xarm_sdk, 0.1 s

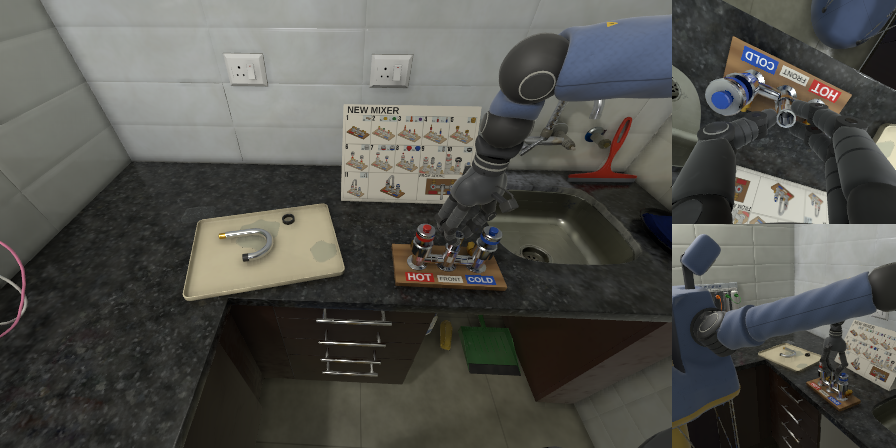R 575 -350 134, 0 0 -100, -20 98 0, 16, tips 0 -20 176, 15 18 178, -15 18 178. Base. Head -6 44. Camera 137 -15 619, 71 -7 -70, -10 -99 0
arm.set_servo_cartesian([574.6, -350.0, 134.0, 179.7, 0.1, -168.6])
arm.set_gripper_position(87)
arm.move_thumb(0.0, -19.8, 176.0)
arm.move_index(15.2, 18.4, 178.1)
arm.move_middle(-15.2, 18.1, 178.0)
base.move(0.0, 0.0, 0.0)
head.move(-5.9, 43.9)

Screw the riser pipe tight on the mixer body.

arm.set_servo_cartesian([574.1, -349.9, 133.6, 180.2, 0.0, -192.6])
arm.set_gripper_position(6)
arm.move_thumb(0.0, -8.6, 171.7)
arm.move_index(15.2, 8.2, 174.8)
arm.move_middle(-15.2, 8.7, 174.7)
head.move(-5.7, 43.9)
